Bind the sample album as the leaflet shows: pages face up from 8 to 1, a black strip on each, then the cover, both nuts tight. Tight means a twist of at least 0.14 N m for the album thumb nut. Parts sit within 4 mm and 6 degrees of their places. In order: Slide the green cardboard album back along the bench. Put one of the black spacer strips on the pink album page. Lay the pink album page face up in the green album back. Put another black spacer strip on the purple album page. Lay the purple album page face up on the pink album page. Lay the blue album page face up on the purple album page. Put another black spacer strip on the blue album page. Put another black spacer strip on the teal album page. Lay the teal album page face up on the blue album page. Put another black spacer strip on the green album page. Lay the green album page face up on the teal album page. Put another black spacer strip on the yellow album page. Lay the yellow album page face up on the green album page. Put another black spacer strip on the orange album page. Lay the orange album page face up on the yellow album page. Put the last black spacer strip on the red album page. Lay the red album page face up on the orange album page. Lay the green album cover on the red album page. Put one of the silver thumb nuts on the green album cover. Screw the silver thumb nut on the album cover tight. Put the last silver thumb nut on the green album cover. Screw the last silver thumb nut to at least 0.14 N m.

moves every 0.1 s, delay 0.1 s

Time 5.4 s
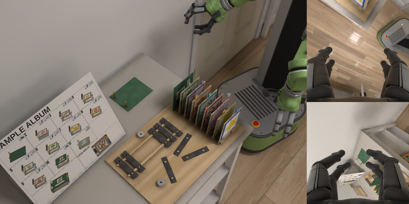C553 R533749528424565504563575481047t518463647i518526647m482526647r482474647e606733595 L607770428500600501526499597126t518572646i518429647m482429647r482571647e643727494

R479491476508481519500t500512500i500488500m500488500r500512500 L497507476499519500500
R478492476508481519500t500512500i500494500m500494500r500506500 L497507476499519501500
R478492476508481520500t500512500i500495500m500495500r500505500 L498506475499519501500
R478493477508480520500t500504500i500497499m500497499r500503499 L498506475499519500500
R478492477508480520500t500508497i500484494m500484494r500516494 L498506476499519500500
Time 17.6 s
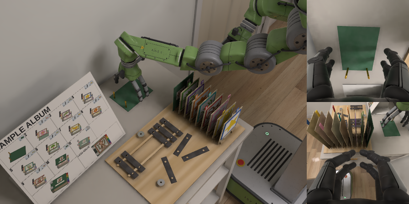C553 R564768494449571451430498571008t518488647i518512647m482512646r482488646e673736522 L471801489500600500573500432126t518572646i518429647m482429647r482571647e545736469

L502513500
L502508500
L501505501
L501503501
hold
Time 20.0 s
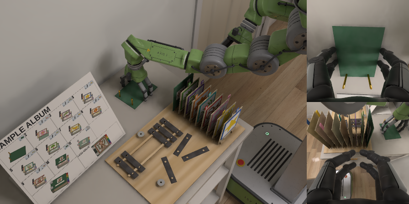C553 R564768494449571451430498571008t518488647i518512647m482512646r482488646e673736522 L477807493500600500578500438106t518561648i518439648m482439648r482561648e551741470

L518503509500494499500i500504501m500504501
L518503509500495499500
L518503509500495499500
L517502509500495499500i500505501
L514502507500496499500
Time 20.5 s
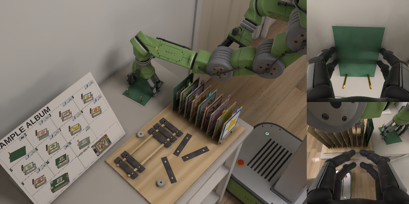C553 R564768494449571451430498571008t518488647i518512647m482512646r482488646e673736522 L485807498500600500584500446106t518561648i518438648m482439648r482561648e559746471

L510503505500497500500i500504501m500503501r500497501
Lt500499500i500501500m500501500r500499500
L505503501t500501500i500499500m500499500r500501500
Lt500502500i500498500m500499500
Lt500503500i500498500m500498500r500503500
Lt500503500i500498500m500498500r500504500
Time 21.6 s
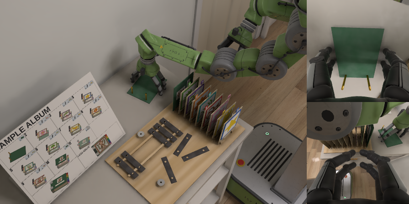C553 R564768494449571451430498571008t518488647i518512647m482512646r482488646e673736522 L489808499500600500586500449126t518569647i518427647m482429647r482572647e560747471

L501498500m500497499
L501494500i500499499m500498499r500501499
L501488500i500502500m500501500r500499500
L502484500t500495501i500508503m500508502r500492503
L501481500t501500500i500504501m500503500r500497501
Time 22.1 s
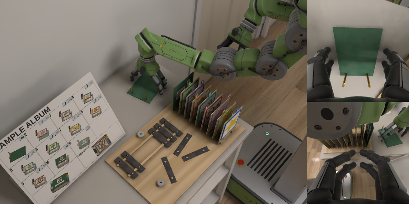C553 R564768494449571451430498571008t518488647i518512647m482512646r482488646e673736522 L489804499500600500586500449125t518569647i518428647m482429647r482571646e560746471

L502481500t500498501i500505502m500504502r500495502
L501484500t500502499i500500499m500498499r500501499
L501488500
L501492500t500502500
L501495500m500499500
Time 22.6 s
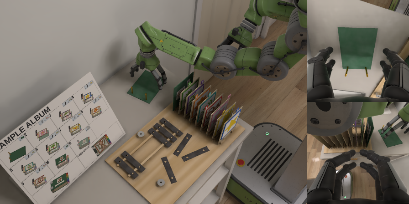C553 R564768494449571451430498571008t518488647i518512647m482512646r482488646e673736522 L489797499500600500586500449123t518570646i518431647m482430646r482570647e560744471

hold
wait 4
Lt500494500i500506500m500505500r500494500
Lt500489500i500511500m500511500r500488500
Lt500489500i500512500m500511500r500488500
Lt500492500i500512500m500511500r500488500
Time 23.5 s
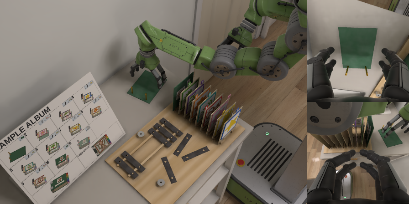C553 R564768494449571451430498571008t518488647i518512647m482512646r482488646e673736522 L489797499500600500586500449111t518564647i518437647m482436647r482563647e560743471

Lt500495500i500512500m500511500r500488500
Lt500496500i500512500m500511500r500488500
Lt500495499i500512495m500511498r500488495
Lt500493499i500512490m500511493r500488490
Lt500491500i500513485m500512488r500487485
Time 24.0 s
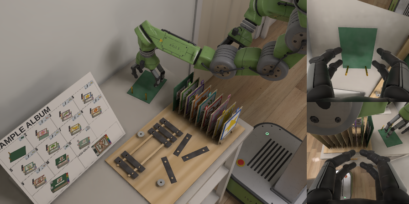C553 R564768494449571451430498571008t518488647i518512647m482512646r482488646e673736522 L489797499500600500586500449077t518552647i518458644m482455646r482542644e560743471

Lt500491496i500511489m500512486r500489489
Lt500490492i500510494m500511491r500490494
Lt500491489i500510498m500510495r500490498
Lt500488488i500506499m500509498r500494499
Lt500490492i500505500m500505500r500495500
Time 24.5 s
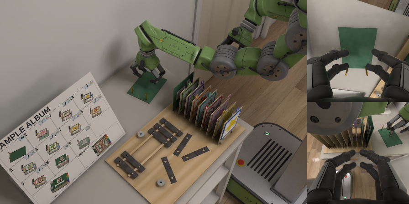C553 R564768494449571451430498571008t518488647i518512647m482512646r482488646e673736522 L489797499500600500586500449047t518537639i518474631m482472631r482526631e560743471

Lt500492496i500504500m500505500r500496500
Lt500493499
Lt500494500m500503500
Lt500495500
Lt500500499i500501500m500501500r500499500
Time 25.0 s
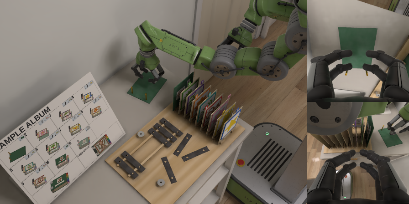C553 R564768494449571451430498571008t518488647i518512647m482512646r482488646e673736522 L489797499500600500586500449025t518522631i518481630m482480630r482519630e560743471

Lt500499498i500504498m500505498r500496498
Lt500498500i500499500m500500501r500501500
Li500499501m500499501r500501501
Li500498501m500498501r500502501
hold
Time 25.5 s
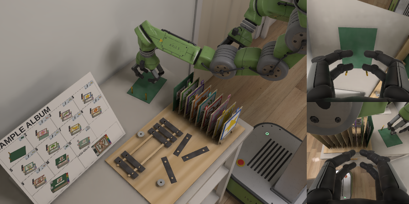C553 R564768494449571451430498571008t518488647i518512647m482512646r482488646e673736522 L489797499500600500586500449022t518520630i518481631m482481631r482519630e560743471

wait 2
L501497496500499500500
L500495489500496500500e500502496
L499490478500491500500e500502490
L497485464500486500500e499500485
L496481454500483500500
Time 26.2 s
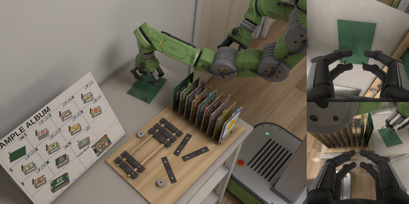C553 R564768494449571451430498571008t518488647i518512647m482512646r482488646e673737522 L487793491500600500591500459023t518519631i518481631m482481631r482519631e560744467

L496482449500481500500
L496485448500480499500
L495488449500479499500
L495494451500480500500
L495500453499480500500
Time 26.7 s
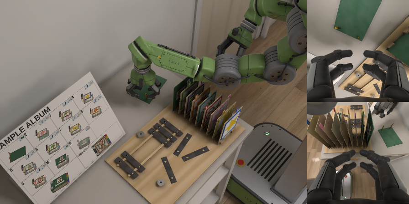C553 R564768494449571451430498571008t518488647i518512647m482512646r482488646e673736522 L485787467500600501600500490023t518519631i518481631m482481631r482519631e559741459

L495506453499480500500
L494509454499480500500
R503500495 L494510454500480500500
R505501487e501507499 L495510453500480500500e496498489
R507503475500499500500 L495509452499480501500
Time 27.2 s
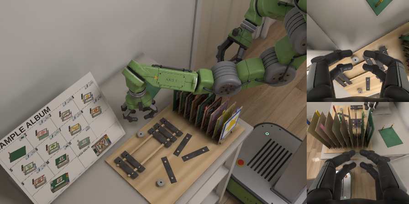C553 R565769491449571452430498571008t518488647i518512647m482512646r482488646e673737522 L481792441501600501596499529023t518519631i518481631m482481631r482519631e556740447

R510504463 L495508451499480501500
R512505456500499500500 L494506450499480501500
R514506453500498500500 L494505450499481501500
R512505456 L495504453500482501500
R511504462 L496504459500484500500
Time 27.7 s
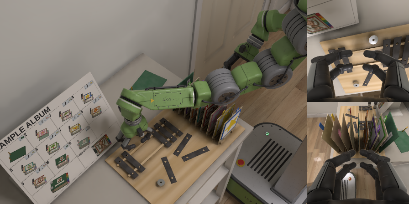C553 R570771470450571451428498570008t518488647i518512647m482512646r482488646e675739521 L477796415501600501580499560023t518519631i518481631m482481631r482519631e551736435

R509503470499499501500 L497503467499487500500
R507503479 L498501477499491501500
R505502487500499500500 L499500486499494501500
R504500493 L500500493
L501499497
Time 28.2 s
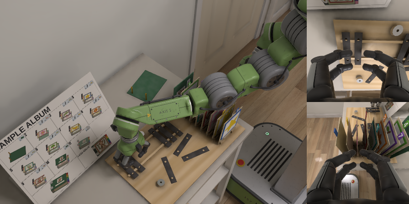C553 R572773460450571450428498569008t518488647i518512647m482512646r482488646e674740521 L475797404501600500570499572023t518519631i518481631m482481631r482519631e548733430

hold
R501500500
L501499501
hold
hold
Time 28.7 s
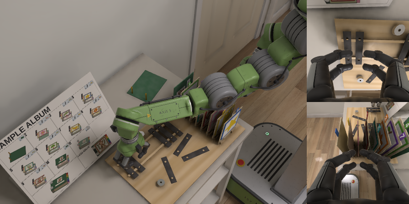C553 R572773459450571450428498569008t518488647i518512647m482512646r482488646e674740520 L475797404501600500570499572023t518519631i518481631m482481631r482519631e548733429

hold
R498498497 L502501501
R494497493e490504495 L502505501e500500500
R488496487e492503496 L501512502500500501500e500505500
R485496484 L500517503
R485498484 L501518503
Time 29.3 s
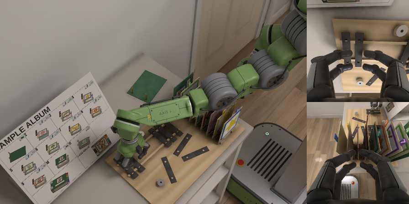C553 R569772456450571450428498569008t518488647i518512647m482512646r482488646e671740519 L475801404500600500570500572023t518519631i518481631m482481631r482519631e548733430

R488502488 L501515503
R493505492499501501500 L502511502
R496505495t500503500i500497500m500498500r500502500 L502507501t500497500i500503500m500503500r500497500
R499504497t500505500i500494500m500496500r500504500 L502503500t500494500i500505500m500505500r500495500
Rt500505500 Li500505500m500505500r500495500
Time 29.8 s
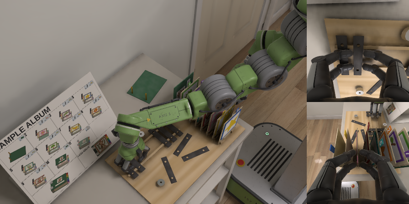C553 R563774451450570450428498569005t518489647i518511647m482511646r482489646e664740515 L475808405500600500570500572019t518518631i518482630m482482631r482518631e548736430

R501501499t500505499i500494499m500496500r500504500 L501501500t500499500i500501500m500501500r500498500
Rt500500499i500499499m500496500r500504500 Lt500500498i500503498m500503498r500497498
Rt500501499i500498499m500498500r500502500 Lt500497497i500506496m500506496r500494496
Rt500514494i500480490m500483491r500517491 Lt500498498i500505497m500505497r500495497
R501499500t500526485i500464476m500467477r500533477 L502500500
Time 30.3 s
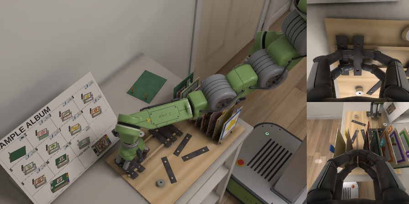C553 R563774450450570450428498569000t518492646i518507647m482508647r482492647e664741515 L475808405500600500570500572016t518516630i518484630m482484630r482517630e548736430

R501497500t500533477i500455462m500457464r500543464 L502499500t500496498i500506497m500506497r500493497
R502494500m500458466r500541467e498501499 L502496500m500507497r500492497
R502489500t500531478i500456463e497503499 L502489500i500507497r500492496
R503485501e496504498 L501483500m500508497
R503482501e495503498 L502482500
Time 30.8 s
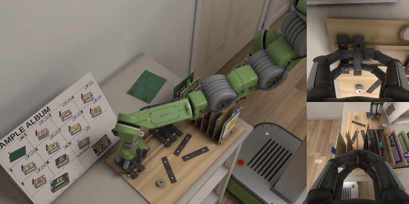C553 R563772450450570450428498569000t519495645i518506646m482506645r482495645e664741515 L475805405500600500570500572016t518516630i518484630m482484630r482517630e548736430

R503484501e496501498 L502485500
R502489500e497499498 L501490500
Re498499498
hold
hold
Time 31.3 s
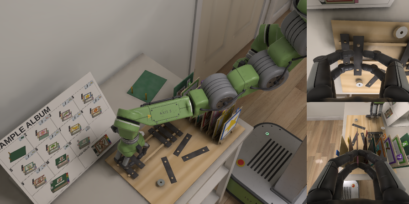C553 R563766451450570450428498569000t519495645i518506646m482506645r482495645e663742515 L475801405500600500570500572016t518516630i518484630m482484630r482517630e548735430

L502498500
R501500500e499499499 L502496500e500496500
Re499497500 L502492500e500493499
Re500493500 L502488500e499488499
Re501490501 L502485500e499485499
Re501489501 L501482500e500482500
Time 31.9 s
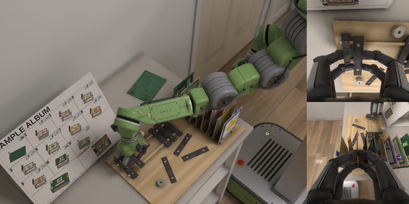C553 R563766450450570450428498569000t519495645i518506646m482506645r482495645e663739515 L475797405500600500570500572016t518516630i518484630m482484630r482517630e549730430

R502501501e501490501 L501480501e500482500
Re501490500 L502479501e500483500
Re501489501 L502481500e500484500
R502499500e501489500 L502484500e500485499
R502499500e500490500 L501485500e499485500
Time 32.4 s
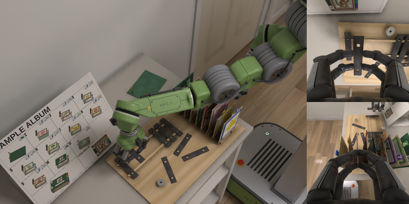C553 R563767451450570450428498569000t519495645i518506646m482506645r482495645e664734515 L475788405500600500570500572016t518516630i518484630m482484630r482517630e549722430

Re500491500 L501486500e500486500
Re500491500 L501488500e500487500
Re500492500 L502493500e500489500
hold
Re499498500 Le500498500
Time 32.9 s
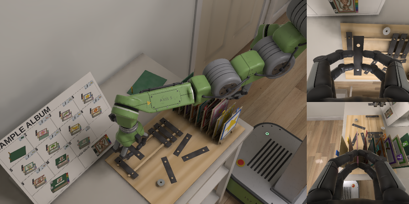C553 R563766451450570450428498569000t519495645i518506646m482506645r482495645e665730516 L475783405500600500570500572016t518516630i518484630m482484630r482517630e549717430

hold
hold
hold
R506497504501500499500 L504495506500498500500
R511496510503500498500 L507490513500497500500
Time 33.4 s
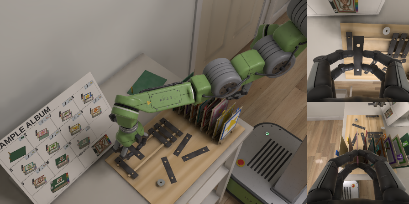C553 R564766451450570450428498569000t519495645i518506646m482506645r482495645e665730516 L475783405500600500569500572016t518516630i518484630m482484630r482517630e549717430

R519494519505500496500 L512483525500494500500
R526492527506500494500e514497508 L517477534500491500500e508503509
R530491532507500493500 L520473541500490500500
R531491533508500493500e515503508 L521472542500490500500
R526492535506501493500 L521473543501489499500
